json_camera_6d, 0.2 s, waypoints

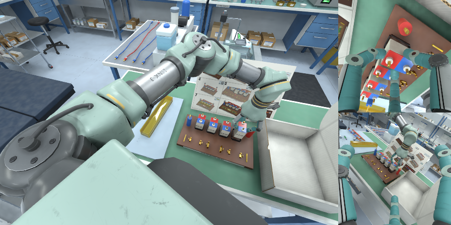R 374 224 201, -33 -66 68, 94 -18 28, 142, tips 0 -82 147, 71 41 147, -71 41 147. L 330 59 636, 0 63 78, 64 60 -48, 37, tips 0 27 146, 22 -13 146, -24 -13 146. Base. Head 39 51. Camera 630, 0 -63 -78
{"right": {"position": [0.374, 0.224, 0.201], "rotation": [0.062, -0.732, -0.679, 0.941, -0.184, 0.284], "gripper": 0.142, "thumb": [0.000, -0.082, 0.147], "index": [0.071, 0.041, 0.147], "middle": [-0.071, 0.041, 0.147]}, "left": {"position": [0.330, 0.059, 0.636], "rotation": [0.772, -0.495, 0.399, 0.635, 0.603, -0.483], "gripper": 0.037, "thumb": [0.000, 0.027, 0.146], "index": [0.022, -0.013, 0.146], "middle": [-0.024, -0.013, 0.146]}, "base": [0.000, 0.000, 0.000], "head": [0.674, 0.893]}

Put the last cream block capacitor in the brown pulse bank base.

{"right": {"position": [0.374, 0.224, 0.201], "rotation": [0.060, -0.731, -0.679, 0.941, -0.185, 0.283], "gripper": 0.142, "thumb": [0.000, -0.082, 0.147], "index": [0.071, 0.041, 0.147], "middle": [-0.071, 0.041, 0.147]}, "left": {"position": [0.330, 0.062, 0.639], "rotation": [0.773, -0.490, 0.403, 0.635, 0.599, -0.488], "gripper": 0.022, "thumb": [0.000, 0.013, 0.141], "index": [0.005, -0.003, 0.138], "middle": [-0.007, -0.003, 0.138]}, "base": [0.000, 0.000, 0.000], "head": [0.673, 0.892]}
